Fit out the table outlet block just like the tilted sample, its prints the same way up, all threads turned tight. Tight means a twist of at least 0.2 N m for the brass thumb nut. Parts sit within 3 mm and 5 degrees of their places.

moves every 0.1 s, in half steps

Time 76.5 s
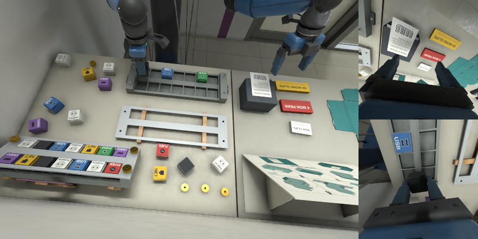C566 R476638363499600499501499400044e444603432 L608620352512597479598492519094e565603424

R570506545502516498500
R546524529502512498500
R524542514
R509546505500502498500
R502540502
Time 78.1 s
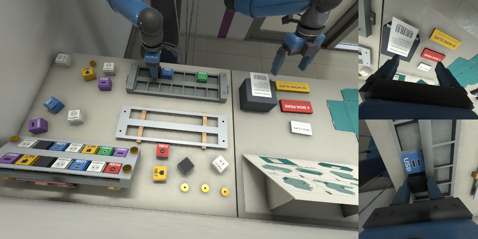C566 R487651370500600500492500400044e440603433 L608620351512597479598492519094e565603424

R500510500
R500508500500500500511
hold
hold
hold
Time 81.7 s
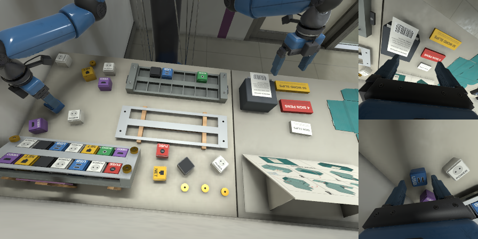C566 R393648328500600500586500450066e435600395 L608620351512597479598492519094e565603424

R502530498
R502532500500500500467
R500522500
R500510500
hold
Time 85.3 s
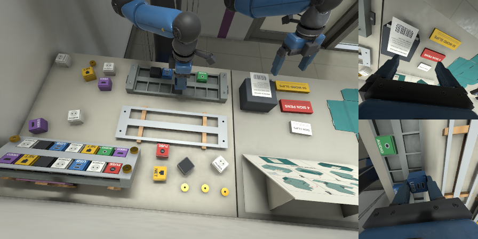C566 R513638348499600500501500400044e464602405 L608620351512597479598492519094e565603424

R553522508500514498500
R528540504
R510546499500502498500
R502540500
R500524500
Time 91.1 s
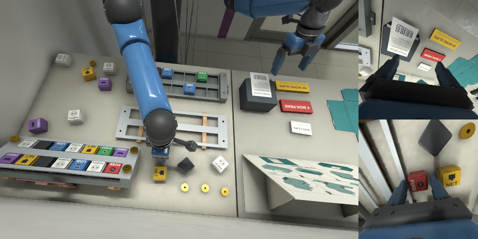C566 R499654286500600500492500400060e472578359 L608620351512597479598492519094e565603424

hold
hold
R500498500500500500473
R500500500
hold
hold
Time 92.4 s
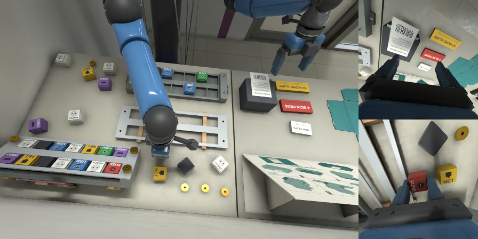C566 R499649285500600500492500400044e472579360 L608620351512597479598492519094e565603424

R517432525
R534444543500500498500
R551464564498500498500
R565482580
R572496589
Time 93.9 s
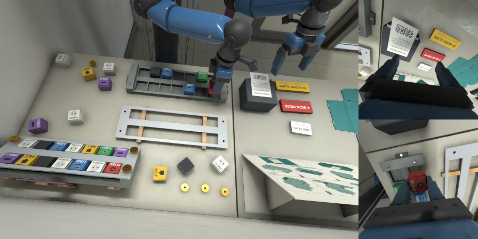C566 R547639346501600499492499400044e484594394 L608620352512597479598492519094e565603424

R510546514
R503540505
R500522500
R498506500
hold
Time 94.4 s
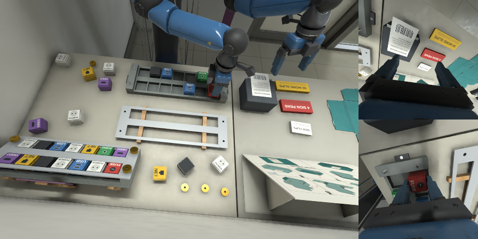C566 R548648348500600500492500400044e484594395 L608620351512597479598492519094e565603424

hold
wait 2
R500502500
R500506500
R500508500
R500510500
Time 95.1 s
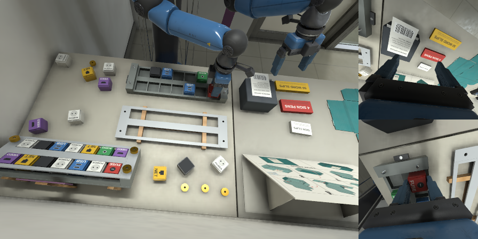C566 R548649348500600500492500400044e484594395 L608620351512597479598492519094e565603424

R500510500
R500510500
R500510500
R500510500
R500506500502500500511
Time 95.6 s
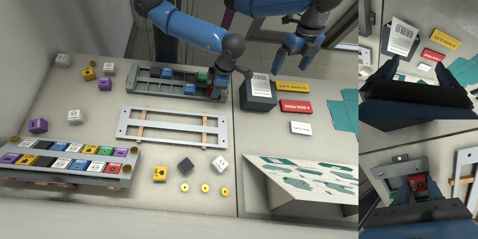C566 R548652348500600500492500400044e484594395 L608620351512597479598492519094e565603424

R500502500
hold
R500500502
hold
R500500500
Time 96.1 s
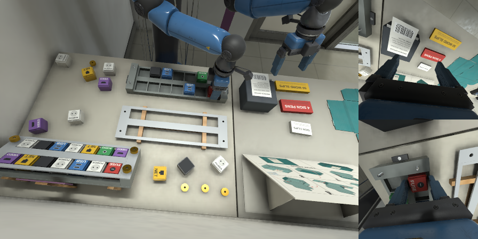C566 R548652348500600500492500400055e484594395 L608620351512597479598492519094e565603424

hold
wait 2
R500482500498500500511
R494464499
R476456496
R455460489502498500500
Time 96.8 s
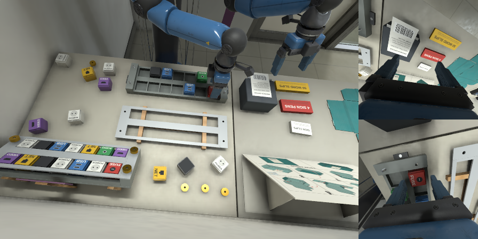C566 R546646347500600499492499400066e482595395 L608620351512597479598492519094e565603424

R426476483502496500500
R398494477500494500500
R381500472500494500500
R373500469500494502500
R371500469500494502500
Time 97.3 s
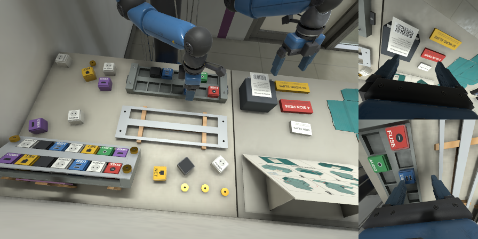C566 R518643341501600500497500400066e467601400 L608620351512597479598492519094e565603424

R371500469500492502500
R371502469500492502500
R371502469500494502500
R371500469500494502500
R369500467500494502500
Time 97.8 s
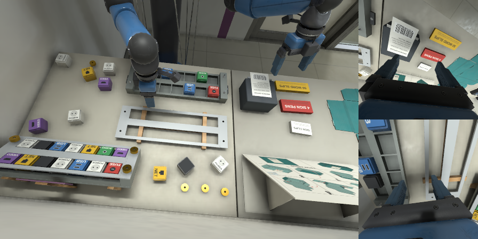C566 R483643332501600500504500400066e456603405 L608620351512597479598492519094e565603424

R369500467500494502500
R369502469500494502500
R369502469500492502500
R369500467500492502500
R369500467500494502500
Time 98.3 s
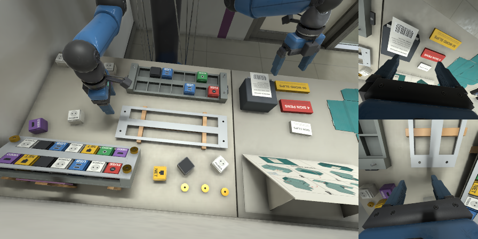C566 R447643324501600500510500401066e450603402 L608620351512597479598492519094e565603424

R371500467500494502500
R383504469500494502500
R399510473500494502500
R428518481
R457522490
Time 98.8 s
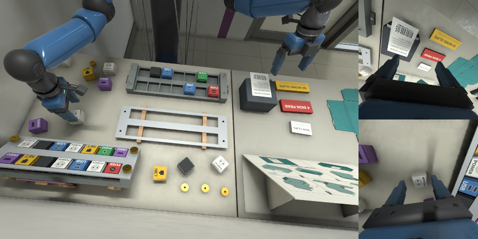C566 R418645317501600500515500401066e442600392 L608620351512597479598492519094e565603424

R481514495
hold
hold
hold
hold
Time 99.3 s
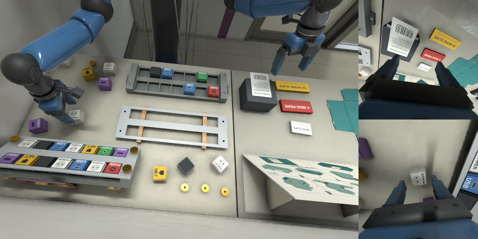C566 R416647317500600500515500401066e441600392 L608620351512597479598492519094e565603424

R500512498500498500500
R503526496
R502532498
R502532500500500500467
R500522500
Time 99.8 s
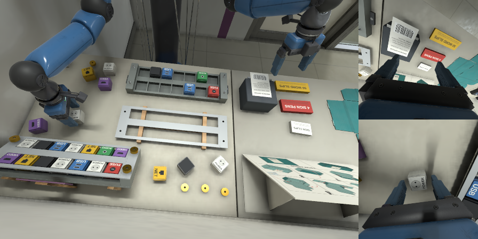C566 R416653316500600500516500401066e441600392 L608620351512597479598492519094e565603424

R500510500
hold
hold
hold
hold
hold
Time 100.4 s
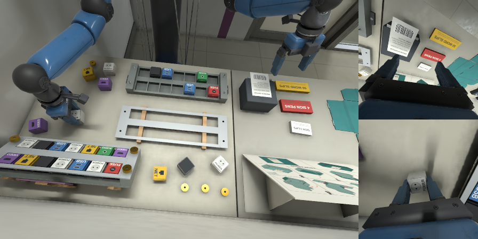C566 R416655316500600500516500401044e441600392 L608620351512597479598492519094e565603424

R500480500
R502458500500498500500
R510440503500490500500
R523432509500480500500
R546444519500460500500
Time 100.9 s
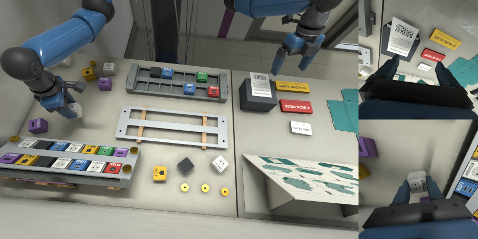C566 R420641317500600500528500404044e442600392 L608620351512597479598492519094e565603424

R567464526500442500500
R582482530500428500500
R594494534502418498500
R598500537502414498500
R598502537500414498500
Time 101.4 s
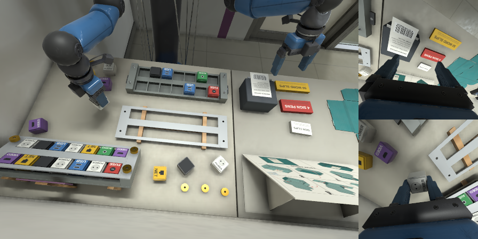C566 R444638326500600500585500448044e449603402 L608620351512597479598492519094e565603424

R596502534500416498500
R598500535500414500500
R598500537500414500500
R598500537500414498500
R598500537500414498500
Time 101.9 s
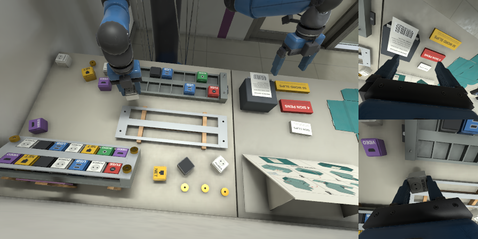C566 R471638336500600499596500528044e452604410 L608620351512597479598492519094e565603424

R598500537500414500500
R598500535502414500500
R598500535502416498500
R598500535500416498500
R594500534500418498500
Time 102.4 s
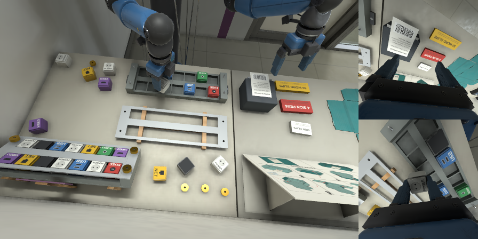C566 R498638346500600499545501589044e456604410 L608620351512597479598492519094e565603424

R580500530500428498500
R565504524500442500500
R542522514502464500500
R521540505502482498500
R508546503
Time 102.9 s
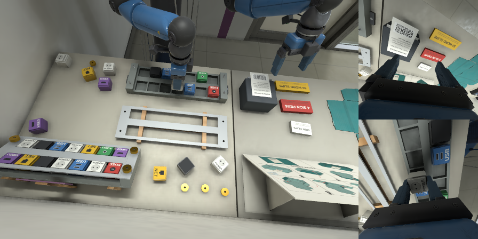C566 R511644351500600501508499600044e460603409 L608620351512597479598492519094e565603424

R502540502
R500524500498500500500
hold
hold
hold
hold
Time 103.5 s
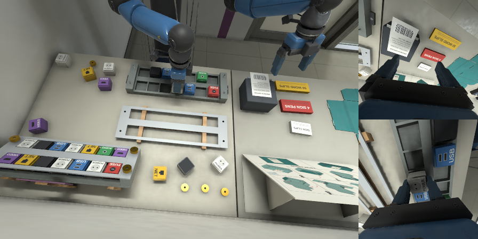C566 R511649351500600500508500600044e459603410 L608620351512597479598492519094e565603424

R500504500
R500508500
R500510500
R500510500
R500510500
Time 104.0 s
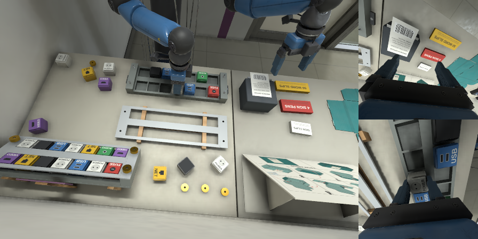C566 R511651351500600500508500600044e458604410 L608620351512597479598492519094e565603424

R500508500
R500508500
R500510500500500500511
hold
R500502500
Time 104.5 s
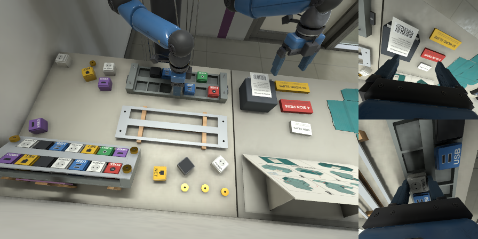C566 R511653351500600500508500600047e458604410 L608620351512597479598492519094e565603424

hold
hold
hold
R500480502
R498462500500500500511
R486454496500504500500
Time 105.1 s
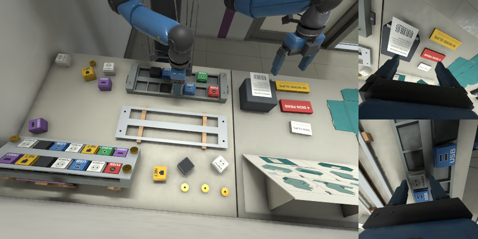C566 R510648350500600500508500600055e459604410 L608620351512597479598492519094e565603424

R469454489500508500500
R440470479502516500500
R414490469502524500500
R392500462500528500500
R379500458500532502500
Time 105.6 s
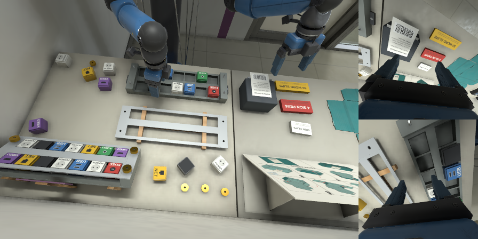C566 R489643343501600500528499596066e454604412 L608620351512597479598492519094e565603424

R373502457500534502500
R373500455500534502500
R374500453500534502500
R372500453500536502500
R372500453498536502500
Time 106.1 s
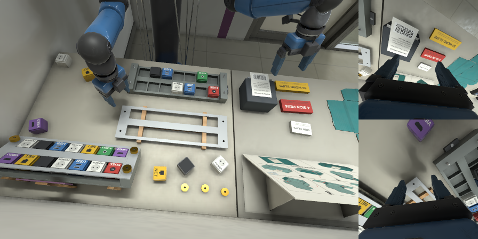C566 R457643332501600501555499583066e451604409 L608620352512597479598492519094e565603424

R371500455498534502500
R371500455500534502500
R372500453500534502500
R372500453499534504500
R374500453499534504500
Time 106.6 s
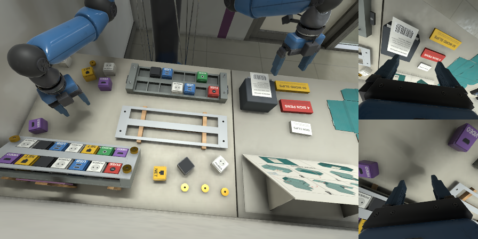C566 R418643319501600500581499558066e443601395 L608620351512597479598492519094e565603424

R372498453500534502500
R374500453500534502500
R385504459500532502500
R402508465500526502500
R431514474500518502500
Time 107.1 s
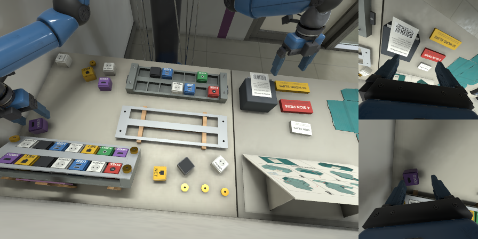C566 R390644309501600500594499535066e428592378 L608620351512597479598492519094e565603424

R460520484500512502500
R483514491
hold
hold
hold
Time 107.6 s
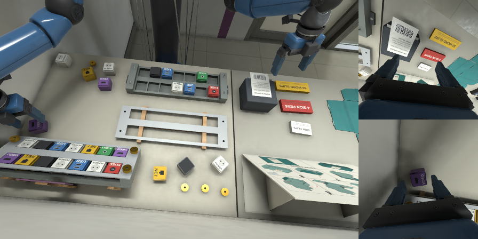C566 R385647307500600500595500530066e425589375 L608620351512597479598492519094e565603424

R500512498
R503526496
R503532496
R500532498498500500467
R500522500
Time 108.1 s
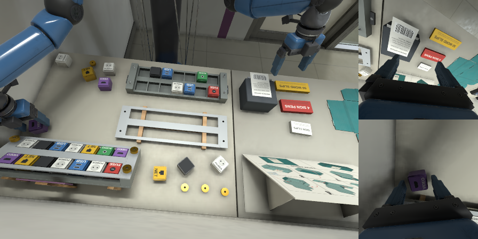C566 R385654306500600500595500530066e425589375 L608620351512597479598492519094e565603424

R500510502500500500500
R500502500
hold
hold
hold
hold
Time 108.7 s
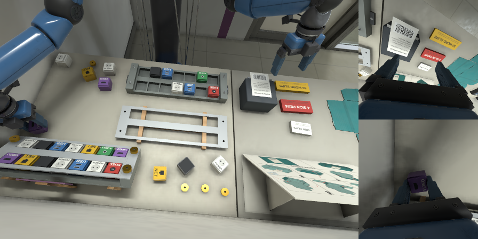C566 R385655306500600500595500530044e425589375 L608620351512597479598492519094e565603424

hold
R500480500
R502458502
R511440508500496500500
R526432514500490500500
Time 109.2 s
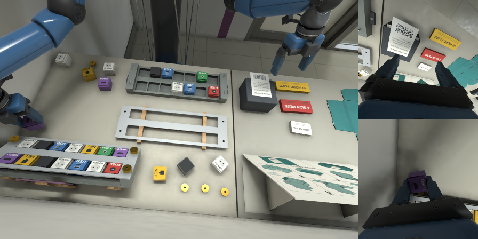C566 R386645307500600500595501532044e426590376 L608620351512597479598492519094e565603424

R549444525500482500500
R571464537500472500500
R588484547502466498500
R599496555502462498500
R605500558500460500500
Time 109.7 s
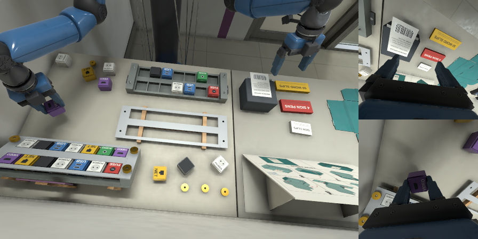C566 R409638319499600499581501558044e437598389 L608620351512597479598492519094e565603424

R605500556500460500500
R605502556502460498500
R605502558502458498500
R605502558500458498500
R605502556500460498500
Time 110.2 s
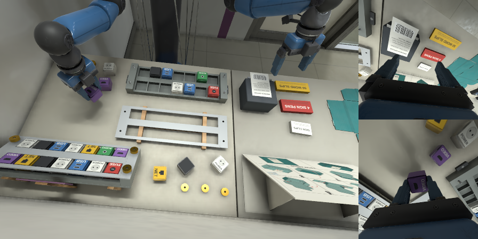C566 R434638333499600499557501582044e448604408 L608620351512597479598492519094e565603424

R605502556500460498500
R605502558500460498500
R605500558502460498500
R601500555502460498500
R588502547500466498500
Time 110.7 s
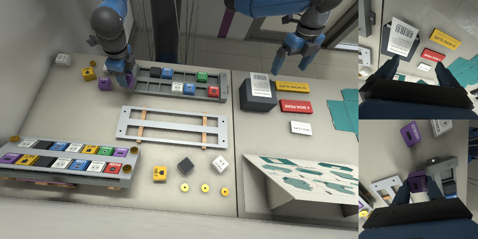C566 R463638348500600500522500597044e450604422 L608620352512597479598492519094e565603424

R569506537500474498500
R545524523502482500500
R525542512500490500500
R511548506
R504542503
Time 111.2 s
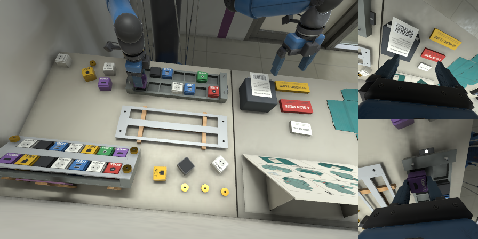C566 R474647354500600500508500600044e447604427 L608620351512597479598492519094e565603424

R500524500
hold
hold
R500500500
R500504500
R500508500
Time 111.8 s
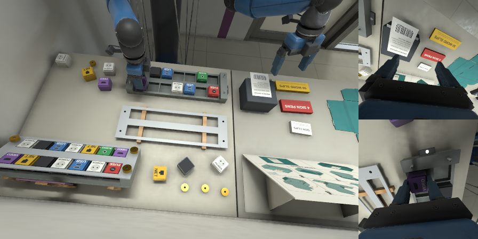C566 R474649354500600500508500600044e447604428 L608620351512597479598492519094e565603424

R500510500
R500510500
R500512500
R500512500
R500510500
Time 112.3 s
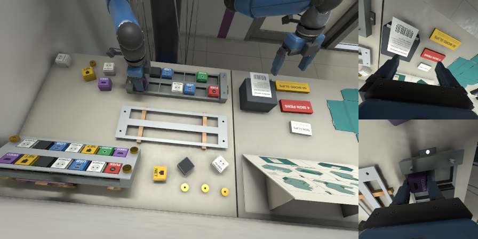C566 R474652354500600500508500600044e447604428 L608620351512597479598492519094e565603424

R500510500500500500511
hold
R500500500
R500500500
hold
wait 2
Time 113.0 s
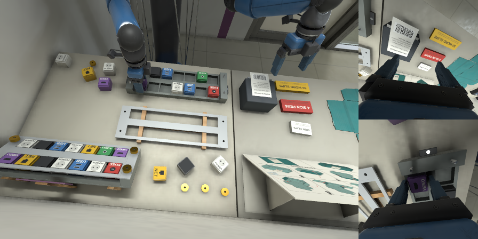C566 R474653354500600500508500600055e447604428 L608620351512597479598492519094e565603424

R500482500
R496462499500500500511
R482452501500498500500
R464454501502496500500
R439472501502494500500
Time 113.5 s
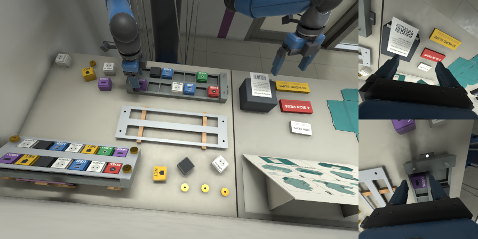C566 R471645354500600500507500600055e448604428 L608620351512597479598492519094e565603424

R419490502500494500500
R405498502500492500500
R398502503500492500500
R407506502500492502500
R421510502500492502500
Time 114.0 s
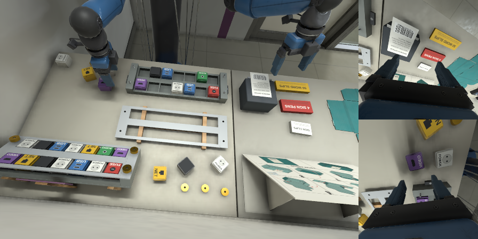C566 R447643354501600500500500600066e451604432 L608620352512597479598492519094e565603424

R443518500
R464522499500498502500
R484516500
R496506501
hold
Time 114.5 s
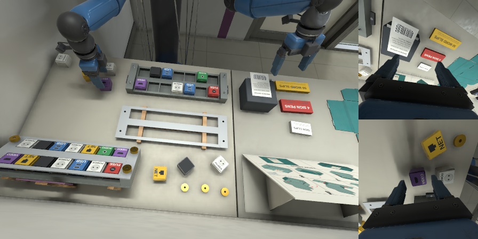C566 R436647354500600500497500600066e453604431 L608620351512597479598492519094e565603424

hold
R500512500500498500500
R500526500
R500532500
R500532500500500500467
